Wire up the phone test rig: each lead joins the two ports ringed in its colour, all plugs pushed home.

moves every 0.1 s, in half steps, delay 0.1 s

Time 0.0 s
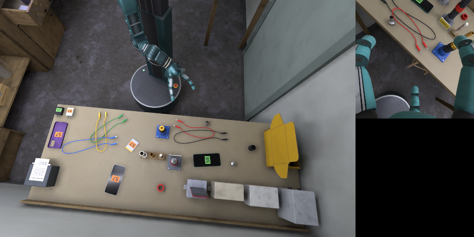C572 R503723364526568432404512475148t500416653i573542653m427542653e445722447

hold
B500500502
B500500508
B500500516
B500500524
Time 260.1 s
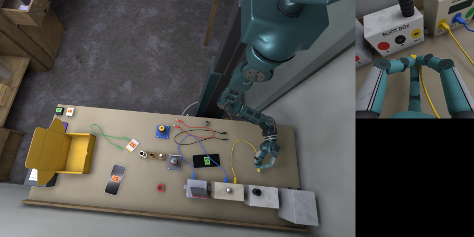C572 R613750262462546420439552559004t500492649i509505650m490506650e567716346

R486496490499500538500i481492488m519492488
R486496490499500538500i481492488m519492488
R484496491499500538500i480492487m519492488
R482498489501502538500i480492487m520493487
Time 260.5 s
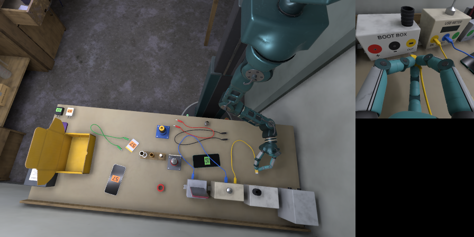C572 R610749259450533420426533559003t500492649i509505650m490506650e569716345

R482500489501502538500i480493487m520493487
R484502487501504538500i480493487m520493487
R483508485503504536500i480493487m520493488
R487518480507506530500i480493487m520493487
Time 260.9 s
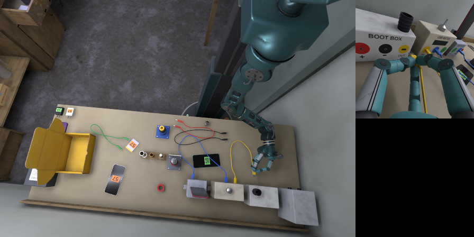C572 R605749257441517421421511561003t500492649i509505650m491505650e572716344

R493528478509506524500t500505497i480493487m520493487
R497528482509506518500i480493487m520493487
R500522486506504512500i480493487m520494487
R500512492i479493487m520494487
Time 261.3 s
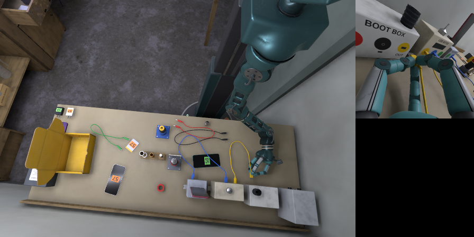C572 R604754253436511424424494564003t500492649i509505650m491505650e578716340

Ri479493487m520494488
Ri479493487m520494488
Rt500505498i479493487m521494488
R500502500i479493487m521494487
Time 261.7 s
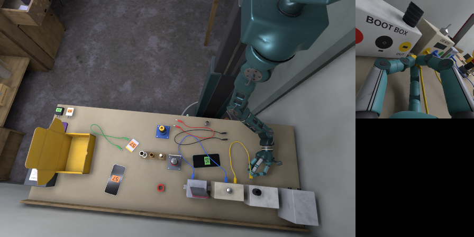C572 R604755252435511425424493564003t500492649i509505650m491505650e579715339

R500504494498500498500i479493487m521494487
R500504488494498498500i479493487m521494487
R499506482490498498500i479493486m521494486
R497508480488498498500i479493486m521494486
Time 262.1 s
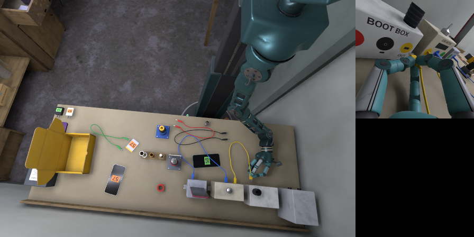C572 R604755250436509424423495564004t500492649i509505650m491505650e580715338

R499504480492498498500t500504498i479493486m521494487
R500502486496498498500i478493486m521494487
R498502490i478493486m521494487
R496502494i478493486m521494488
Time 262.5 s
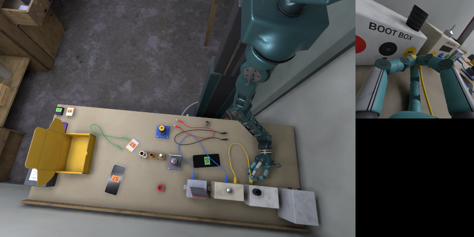C572 R604756247437506423423500563004t500492649i509505650m491505650e583714335

R496504496i478494486m520495488
R496504498i478493486m520495488
R496504496i478493486m521495488
R496504494i478493486m521495488
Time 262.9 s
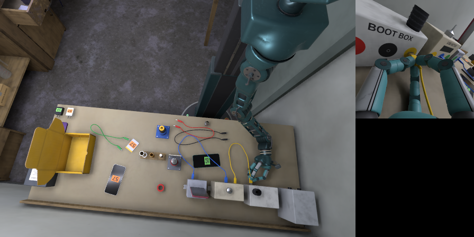C572 R603756246437507423422500563004t500492649i509505650m491505650e583714335

R496504492i478494486m521495488
R498502490i478494486m521495487
Rt500503498i478494486m521495487
Ri478494485m521495487
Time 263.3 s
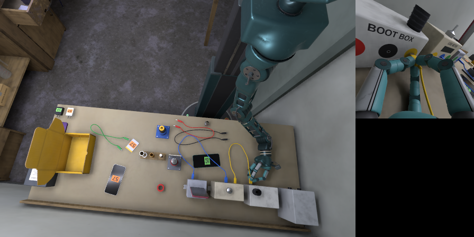C572 R603756245437507423423500563003t500492649i509505650m491505650e584714334

Ri478494486m521495487
Ri479495487m521495487
Rt500506497i475492482m524493484
R498504494498500506500t500508496i472490480m526492482
R496504494498500510500i471490479m527491481
R496504490500500508500t500508496i471490479m527491481
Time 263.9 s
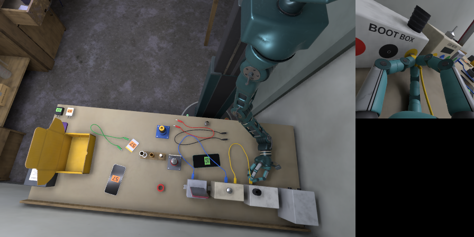C572 R603756245437505423423498563003t500492649i509505650m491505650e584714334

R494504486i471490478m527491481
Ri471490479m527491481
Rt500507496i471490479m527491481
Ri471490479m527492481
Ri471490479m527492481
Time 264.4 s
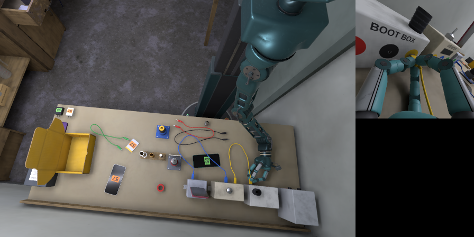C572 R603756244436504423423495563003t500492648i509505650m491505650e585714333

Rt500510494i468488473m531489476
R494504486t500512493i465486470m533488473
R493504484t500513492i465486469m533488472
R493504482t500519487i470483475m529483475
R493504478
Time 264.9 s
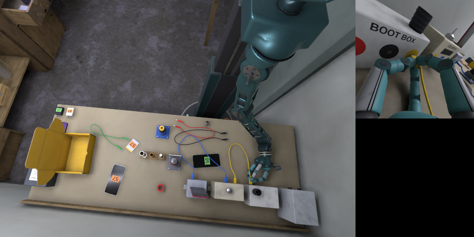C572 R603756244436504423423495563002t500493648i509505649m491505649e585714333

hold
Rt500517488
hold
hold
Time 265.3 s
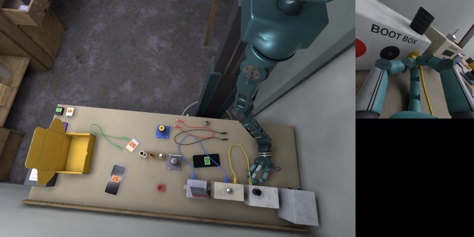C572 R603757243437505423423495563001t500494647i509505650m491505649e585714332

R493504484
hold
hold
R496502492498500500500t500515490i473484477m527484478
R500502500500500500500t500510493i479488485m520488485
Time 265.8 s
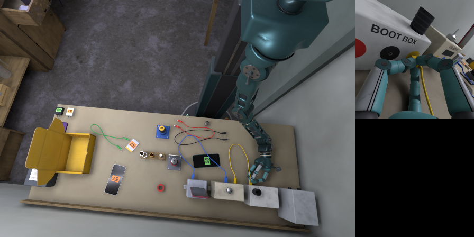C572 R603757243436505423423495563001t500494647i509505650m491505649e585714332

R500500502t500504498i492496496m508496496
Rt500499500i500500501m500500501
R498498500i500500499m499500500
R500498500i499500499
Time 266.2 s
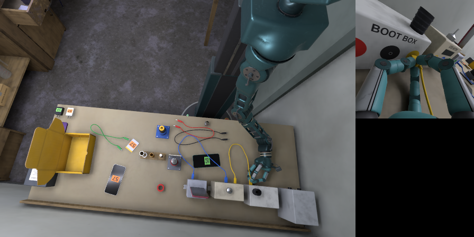C572 R603757243437505423423495563005t500493648i511506651m490506651e584714333

R506500500m501499499
R516500503
R528498505m502499498
R538496507t500501500i498499499m503498498
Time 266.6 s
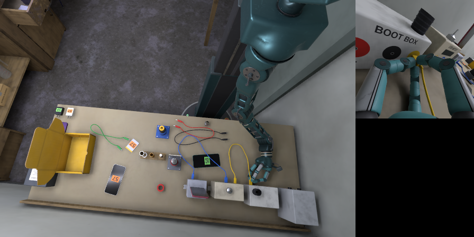C572 R605756244436505423423495563005t500493647i511506650m489507651e585714333

R540492513496502496500
R537484517494500490500t500496502i502501501m498501501
R537466519489498484500t500493504i504502502m496502502
R537450519485496478500t500492504m496502502
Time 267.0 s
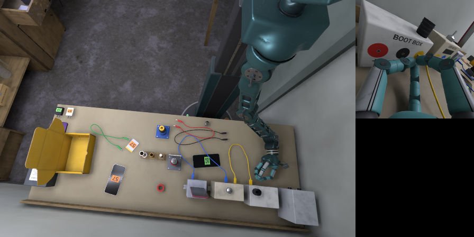C572 R613754247437506423422501563005t500491648i510506650m490506650e590713332

R528440513483490475500t500494503i503502502m497502502
R518438505485484474500
R512434500485480474500t500498501
R510432496485480472500m499501500
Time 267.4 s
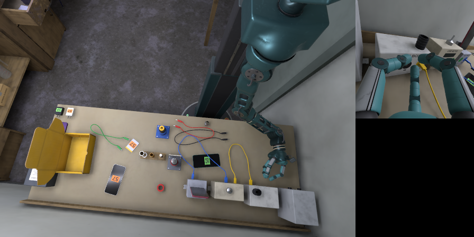C572 R619741249445508417420522555015t500484652i514508652m486508652e585714336

R506432492485480472500
R506432490485480474500
R506426486485480474500
R507418482485480472500
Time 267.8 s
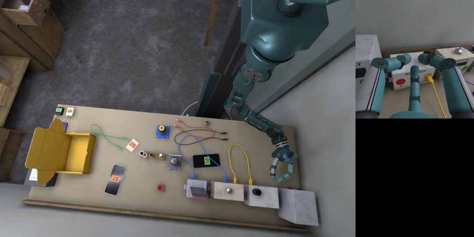C572 R621726247460509409419544540017t500484653i514508652m485508652e576716341

R505416480485480472500
R503416478485480474500
R503418478485480474500
R503420478485482474500
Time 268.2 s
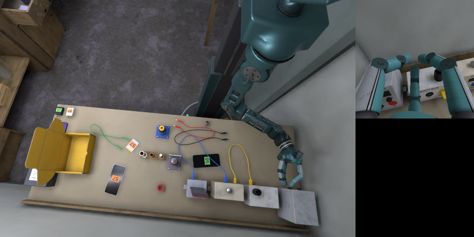C572 R623708242476506403426563523017t500484653i514508652m485508652e572716343

R503432480487484478500
R503446484489486482500
R502462490494490488500
R502476494496496492500
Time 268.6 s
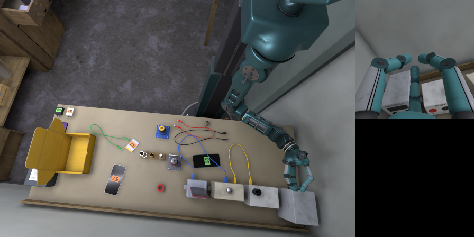C572 R624694238488501401435575509017t500484653i514508652m485508652e572716343

R502488498498498496500
hold
hold
B500500499
B496500492
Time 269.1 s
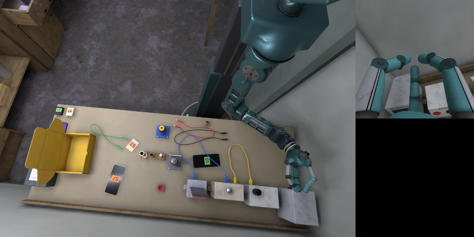C572 R624692238489500401436577507017t500484653i514508652m485508652e573716342

B489500479
R498500502 B481501464
B474501451
R498496506 B468502441
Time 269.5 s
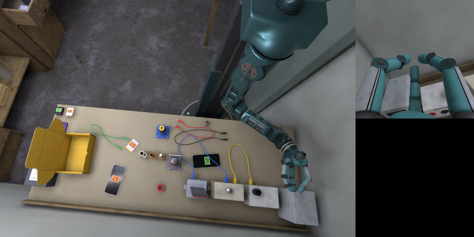C572 R617692238483501401437577511017t500484653i514508652m485508652e572716346

B464502433
B462503428
R500500498 B461503427
B462503428
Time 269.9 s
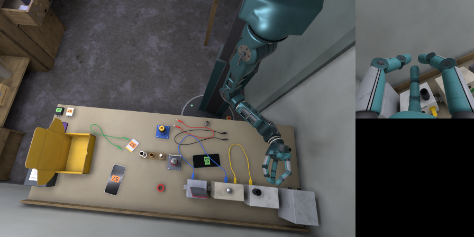C572 R595692247465500406440577523017t500484653i514508652m485508652e572716362

R500500500 B464502434
B468502442
B474501452
R502502498 B481501464
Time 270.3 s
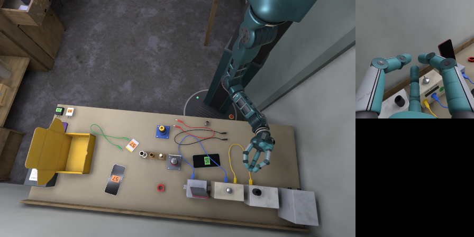C572 R575692261447500416446577534017t500484653i514508652m485508652e576716377

B489501479
hold
R500502496
R500502496
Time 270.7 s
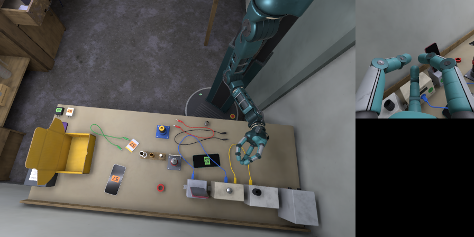C572 R569692267441500420448577538017t500484653i514508652m485508652e577716382

hold
hold
B500500500
R500504500
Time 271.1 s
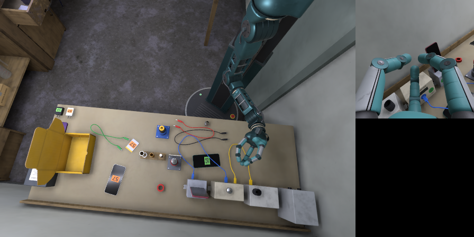C572 R569692266441500420449577538017t500484653i514508652m485508652e577716382

R500518498e500516500
R500532500e500534500
R500544500e500544500
R500552500e500544502
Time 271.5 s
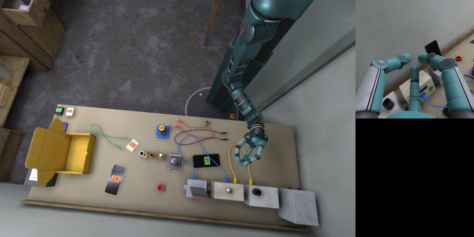C572 R569696266441500420449577538017t500484653i514508652m485508652e577719382

R500552500e500542502
R500544500e500542500
R498540500e500542500
R500542500e500542500
